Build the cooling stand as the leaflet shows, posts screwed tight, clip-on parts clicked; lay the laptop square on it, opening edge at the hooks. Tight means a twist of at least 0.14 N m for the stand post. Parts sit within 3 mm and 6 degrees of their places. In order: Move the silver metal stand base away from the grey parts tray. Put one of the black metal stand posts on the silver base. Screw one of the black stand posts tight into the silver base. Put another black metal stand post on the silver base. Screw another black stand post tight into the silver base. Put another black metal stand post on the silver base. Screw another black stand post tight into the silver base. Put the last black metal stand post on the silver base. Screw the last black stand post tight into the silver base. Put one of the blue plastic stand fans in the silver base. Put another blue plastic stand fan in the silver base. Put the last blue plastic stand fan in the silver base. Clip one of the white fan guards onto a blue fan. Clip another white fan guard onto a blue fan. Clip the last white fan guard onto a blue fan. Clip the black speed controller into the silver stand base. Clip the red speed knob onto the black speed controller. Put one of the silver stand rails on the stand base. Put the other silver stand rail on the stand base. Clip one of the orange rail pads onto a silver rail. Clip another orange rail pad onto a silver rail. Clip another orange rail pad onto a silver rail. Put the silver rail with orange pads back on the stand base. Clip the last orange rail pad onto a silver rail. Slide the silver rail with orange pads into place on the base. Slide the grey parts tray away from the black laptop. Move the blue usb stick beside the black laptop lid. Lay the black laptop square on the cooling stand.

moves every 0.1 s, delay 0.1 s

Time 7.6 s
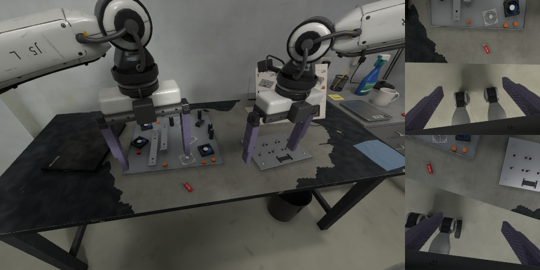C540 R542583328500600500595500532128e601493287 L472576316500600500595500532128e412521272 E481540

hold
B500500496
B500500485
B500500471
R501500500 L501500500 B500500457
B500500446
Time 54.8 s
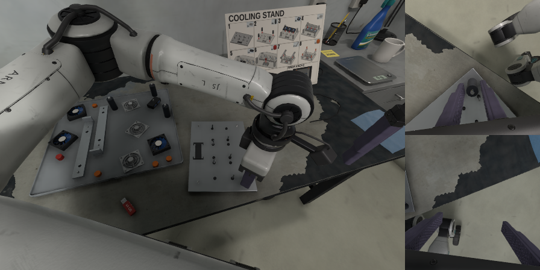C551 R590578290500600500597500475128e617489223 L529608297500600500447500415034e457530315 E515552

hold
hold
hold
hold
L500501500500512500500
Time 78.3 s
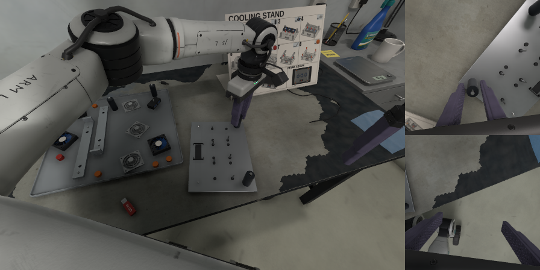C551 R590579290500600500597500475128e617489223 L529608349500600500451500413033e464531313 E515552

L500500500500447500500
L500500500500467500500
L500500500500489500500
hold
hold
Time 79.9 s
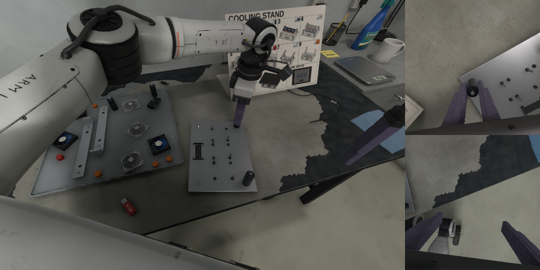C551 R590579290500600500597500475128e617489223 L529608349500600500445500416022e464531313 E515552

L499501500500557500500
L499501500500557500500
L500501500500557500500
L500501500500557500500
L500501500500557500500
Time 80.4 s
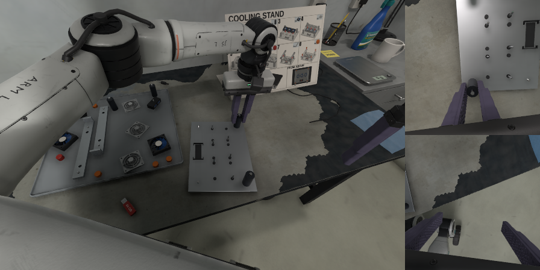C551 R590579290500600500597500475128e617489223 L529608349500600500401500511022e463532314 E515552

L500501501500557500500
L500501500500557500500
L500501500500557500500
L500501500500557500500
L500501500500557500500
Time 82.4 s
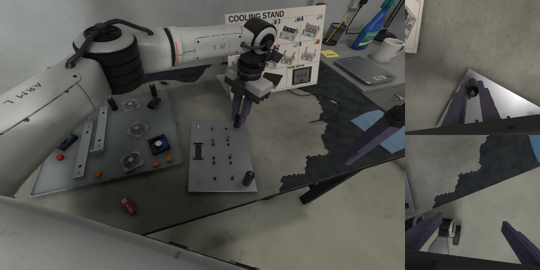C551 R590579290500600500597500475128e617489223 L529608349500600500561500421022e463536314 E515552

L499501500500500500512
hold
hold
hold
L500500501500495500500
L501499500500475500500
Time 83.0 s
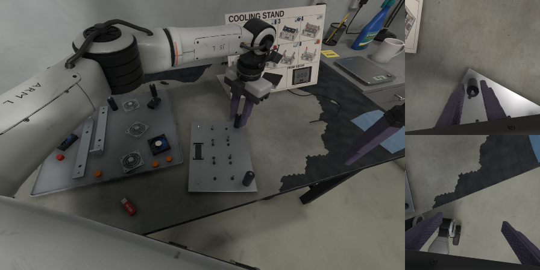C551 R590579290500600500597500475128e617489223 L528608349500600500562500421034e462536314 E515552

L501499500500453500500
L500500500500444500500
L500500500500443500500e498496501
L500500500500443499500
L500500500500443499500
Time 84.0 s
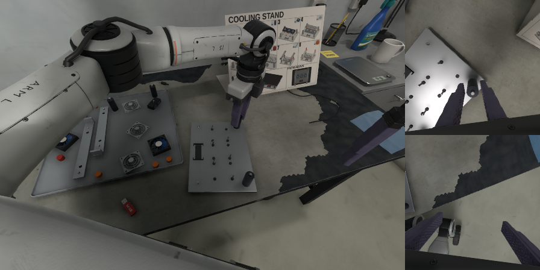C551 R590579290500600500597500475128e617489223 L529609349500600501543499590034e462535314 E515552

L500500500500443500500
L500500500500443500500
L500500500500443500500
Re499500500 L500500500500443500500e501495500
L500499500500443500500
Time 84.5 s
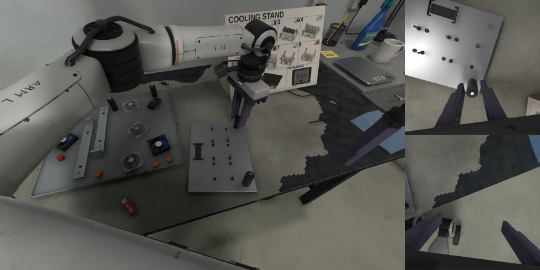C551 R590579290500600500597500475128e617489223 L528609349499600500438499579034e463534314 E515552

L500499500501443500500
L500500500501443500500
L500501500500442500500
L500500500500442500500
L500500500500443500500
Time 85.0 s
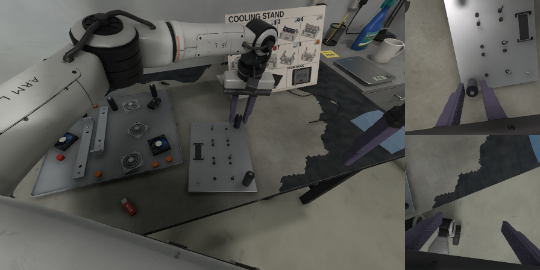C551 R590579290500600500597500475128e617489223 L528608349499600500402499480034e464532313 E515552

L500500500500443500500
L500500500500443500500
L500500500500443500500
L500500500500443500500
L500500500500447500500
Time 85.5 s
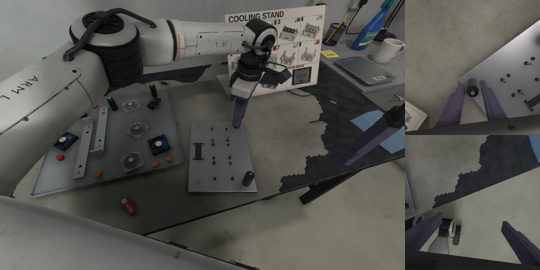C551 R590579290500600500597500475128e617489223 L529608349500600499474499403034e464531313 E515552

L500500500500467500500
L500500500500489500500
hold
hold
L500500500500500500466
hold
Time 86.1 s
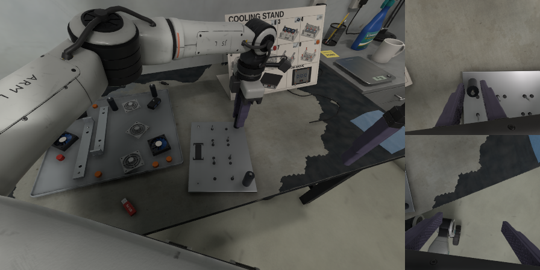C551 R590579290500600500597500475128e617489223 L529608350500600500514500401034e464531313 E515552

hold
hold
hold
hold
L500500500500513500500
L500500500500537500500
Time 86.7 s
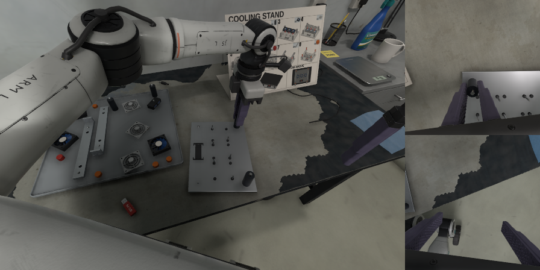C551 R590579290500600500597500475128e617489223 L529608349500600499511499401022e464531313 E515552

L500500500500553500500
L500500500500557500500
L500500500500557500500
L500500500500557500500
L500500500500557500500
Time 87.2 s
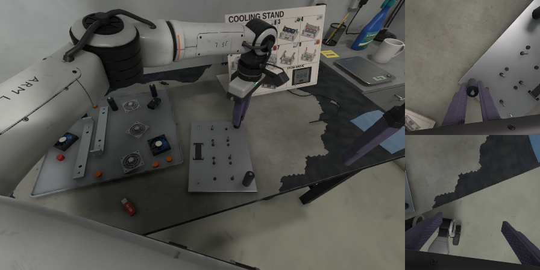C551 R590579290500600500597500475128e617489223 L529608349499600500422499437022e464532314 E515552

L500500500500557500500
L500500500500558500500
L500500500500558500500
L500500500500557500500
L500500500500557500500
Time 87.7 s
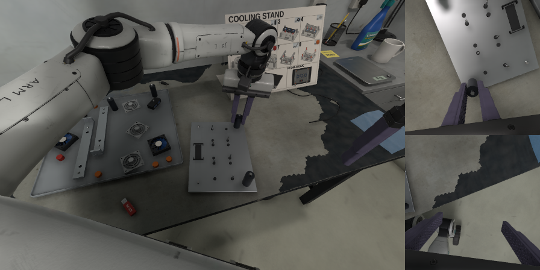C551 R590579290500600500597500475128e617489223 L529608349500600500409499542022e463533314 E515552

L500500500500557500500
L499500500500557500500
L499500500500557500500
L500500500500558500500
L500500500500558500500
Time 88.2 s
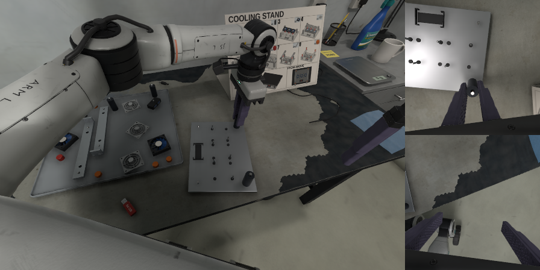C551 R590579290500600500597500475128e617489223 L529608349500600501497499600022e462534314 E515552

L500500500500557500500
L499501500500557500500
L499501500500557500500
L499501500500557500500
L500501500500558500500
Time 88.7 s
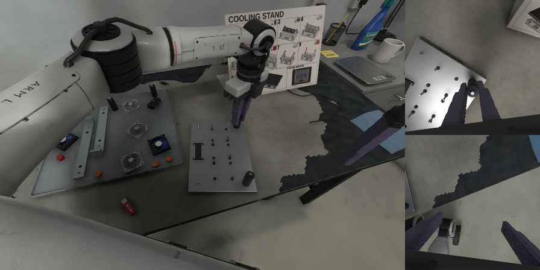C551 R590579290500600500597500475128e617489223 L529609349501600500588499548022e462535314 E515552

L500501500500558500500
L500501500500557500500
L500501501500557500500
L500501501500557500500
L500501500500544500500
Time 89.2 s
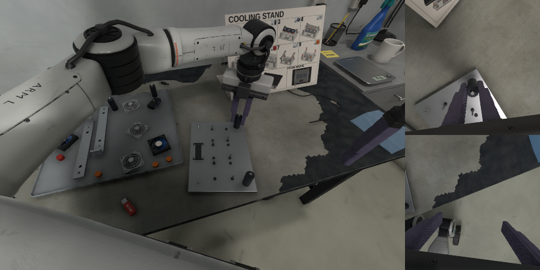C551 R590579290500600500597500475128e617489223 L529609349500600499582499442022e463536314 E515552

L500501500500521500500
hold
hold
L500501501500500500512
hold
hold
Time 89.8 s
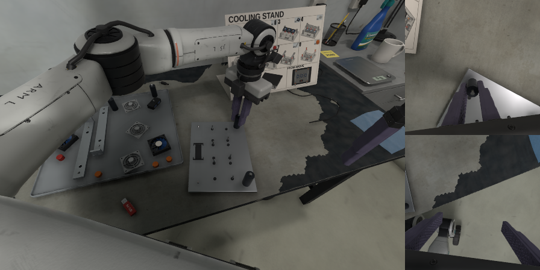C551 R590579290500600500597500475128e617489223 L529609349500600499561499421022e463536314 E515552

L500501500500499500500
L500500500500495500500
L500499500500475500500
L500499500500454500500
L500500500500445500500
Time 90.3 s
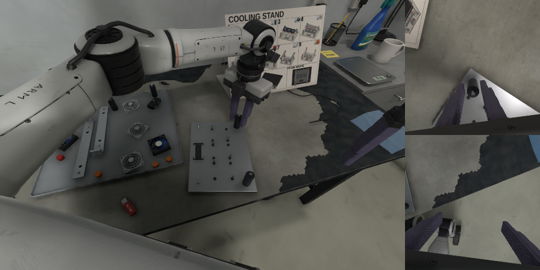C551 R590579290500600500597500475128e617489223 L528609350500600499580499440034e462536314 E515552

L500500500500443500500
L500500500500442500500e498495501
L500500500500442500500
L500500500500443500500
L500500500500443500500
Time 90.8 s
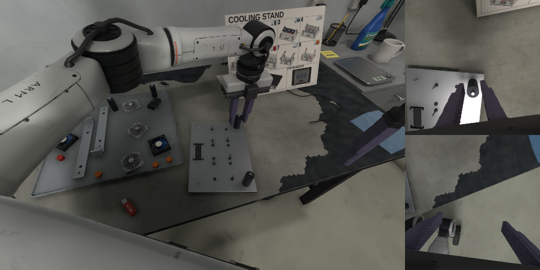C551 R590579290500600500597500475128e617489223 L528609350500600500590500545034e462535314 E515552

L500500500500443500500
L500500500500443500500
L501500500500443500500
L501500500500442500500
L500500500501442500500
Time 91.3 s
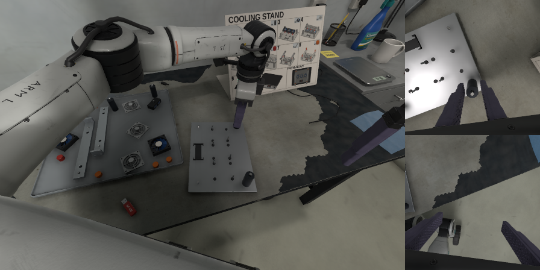C551 R590579290500600500597500475128e617489223 L529609350500600500500500600034e463535314 E515552

L500499500501443500500
L500499500500443500500
L500500500500443500500
L500501500500443500500
L500500500500443500500
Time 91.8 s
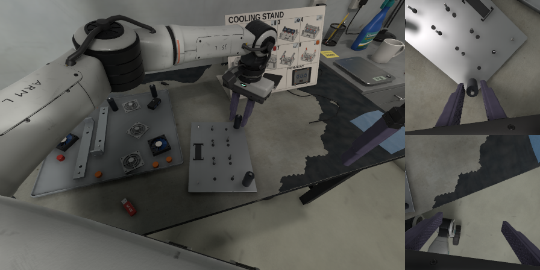C551 R590579290500600500597500475128e617489223 L529609349499600500411499545034e463534314 E515552

L500500500500443500500
L500500500500443500500
L500500500500443500500e500494499
L500500500500442500500
L500500500500442500500
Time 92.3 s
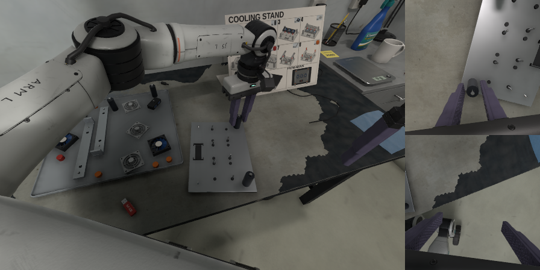C551 R590579290500600500597500475128e617489223 L529608350500600500420499440034e464531313 E515552

L500500500500443500500
L499500500500443500500
L500500500500447500500
L500500500500468500500
L500500500500489500500
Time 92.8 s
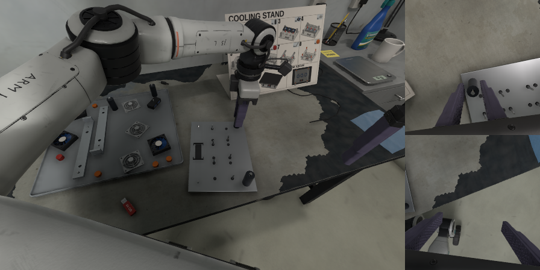C551 R590579290500600500597500475128e617489223 L529608350500600500510500400034e463530313 E515552

hold
hold
L500500500500501500466
hold
hold
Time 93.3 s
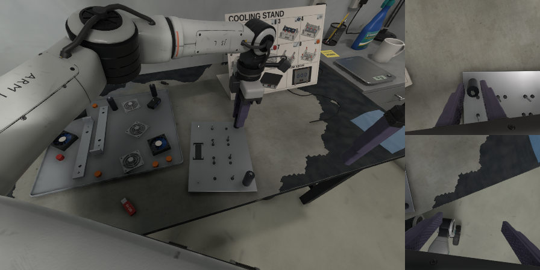C551 R590579290500600500597500475128e617489223 L529608350500600500514500401034e463530313 E515552

hold
hold
hold
L500500500500504500500
L500500500500524500500
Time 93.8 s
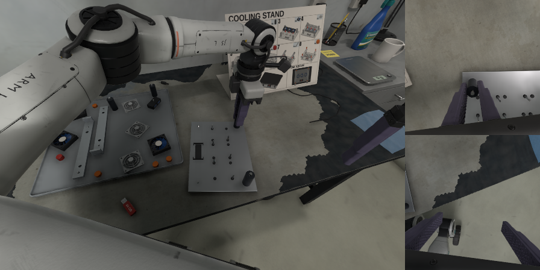C551 R590579290500600500597500475128e617489223 L529608349500600500511500401022e463530314 E515552

L500500500500546501500
L500500500500555501500
L500500500500557500500
L500500500500558500500
L500500500500557501500
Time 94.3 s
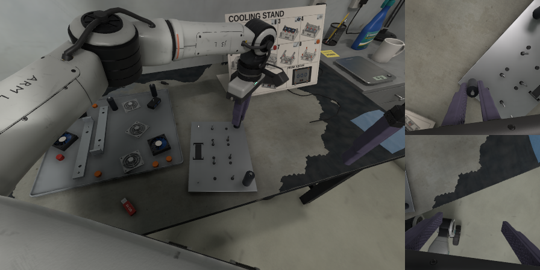C551 R590579290500600500597500475128e617489223 L529608349500600500422500438022e463532314 E515552

L500500500500557500500
L500500500500558500500
L500500500501558500500
L500500500500557500500
L500500500500557500500
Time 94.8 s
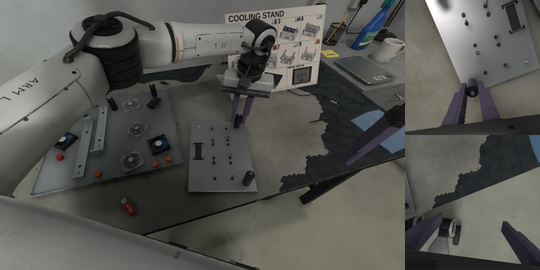C551 R590579290500600500597500475128e617489223 L529608349499600500409500542022e463533314 E515552

L500500500501557500500
L500500500501557500500
L500500500500558500500
L500500500500558500500
L500500500500557500500
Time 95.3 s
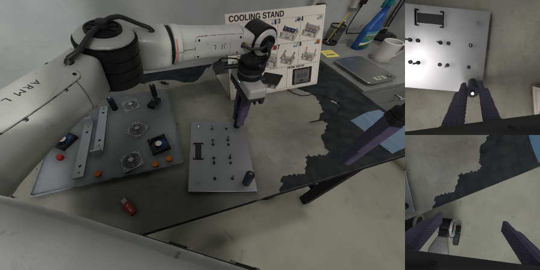C551 R590579290500600500597500475128e617489223 L529609349500600500498500600022e463534314 E515552

L499500500500557500500
L499500500500557499500
L500500500500557500500
L500500500500557500500
L500500500500558500500
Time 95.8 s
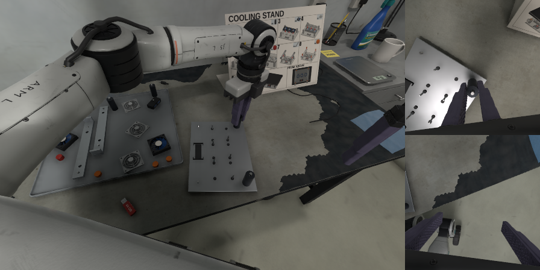C551 R590579290500600500597500475128e617489223 L529609349500600500588500547022e462535314 E515552

L500500500500558500500
L500500500500557500500
L500500500500557500500
L500500500500557500500
L500500500500553500500
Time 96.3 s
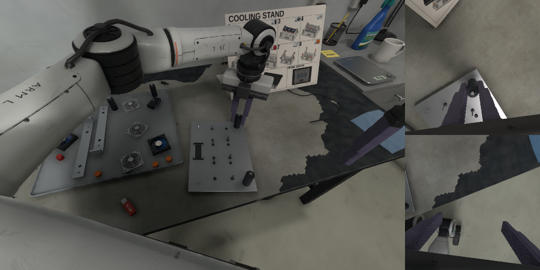C551 R590579290500600500597500475128e617489223 L529609349500600500582500442022e462536314 E515552

L500500500500533500500
L500500500500511500500
hold
hold
L500500500500500500511
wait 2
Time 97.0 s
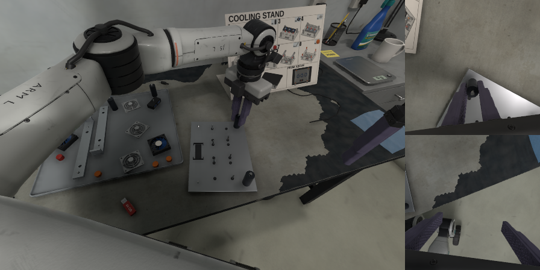C551 R590579290500600500597500475128e617489223 L529609349500600500561500421022e462536314 E515552

hold
hold
hold
L500500500500487500500
L500500500500463500500
L500500500500448500500
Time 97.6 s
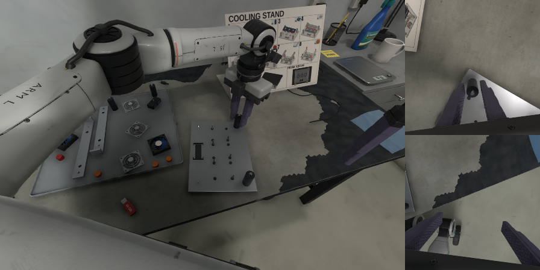C551 R590579290500600500597500475128e617489223 L529609349500600500573500432033e462536314 E515552

L500500501500444500500
L500500500500443500500
L500500500500442499500e498496501
L500500500500442499500
L500500500500443500500
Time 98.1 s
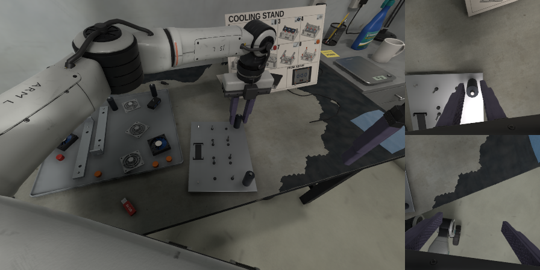C551 R590579290500600500597500475128e617489224 L529609350501600501594499534033e462535314 E515552

L500501499499443500500
L500500500500443500500
L499500500500443500500
L500500500500443500500
L500500500500443500500
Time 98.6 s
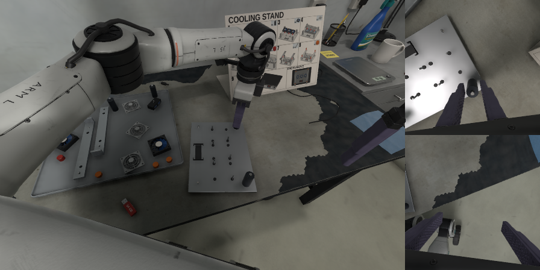C551 R590580290500600500597500475128e617489224 L528610349500600500512500599033e463535314 E515552

L500500500500443500500
L500500500500442500500
L500500500500442500500
Re499500500 L500499500501443500500e501495500
L500499500501443500500
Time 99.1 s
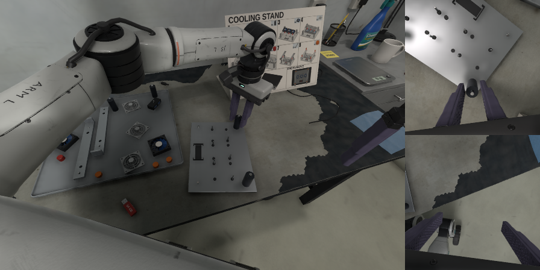C551 R590580290500600500597500475128e617489223 L528610350499600500416499554033e463534314 E515552

L500500500500443500500
L500501500500443500500
L500500500500443500500
L500499500500443500500
L500500500500442500500
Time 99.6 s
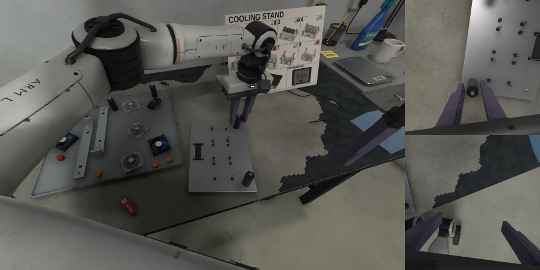C551 R590579290500600500597500475128e617489223 L529609349499600500413499450033e464533314 E515552

L500501500500443500500
L500500500500443500500
L500499500500443500500
L500500500500456500500
L500500500500479500500
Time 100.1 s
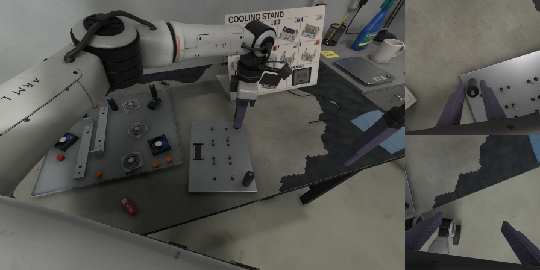C551 R590579290500600500597500475128e617489223 L529609349500600500503500400033e463532314 E515552

hold
hold
hold
L500500500500500500466
hold
hold
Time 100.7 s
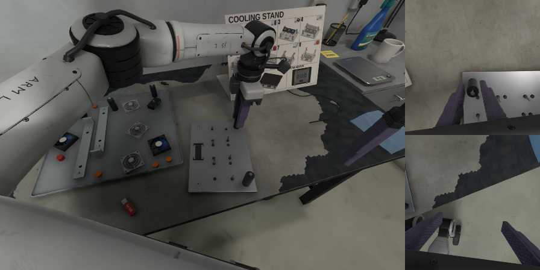C551 R590579290500600500597500475128e617489223 L529609349500600500514500401023e463532314 E515552

hold
hold
hold
L500500500500513500500
L500500500500536500500
L500500500500551500500
